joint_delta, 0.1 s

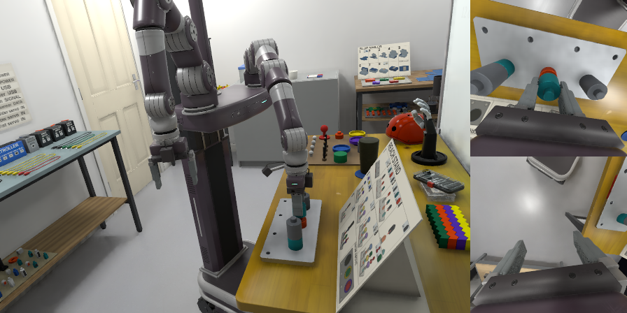R joints 66 26 14 131 -1 9 -14, 174 -445 982, 0 -1 -100, 78 62 0, 94. L joints -47 76 22 34 0 47 67, 423 -200 823, 0 0 -100, -34 94 0, 40. Torso joints 803. Base. Camera 850 -964 1364, -61 70 -37, 79 60 -13

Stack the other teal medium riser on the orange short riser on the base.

L500520494489500496500490 B500500500
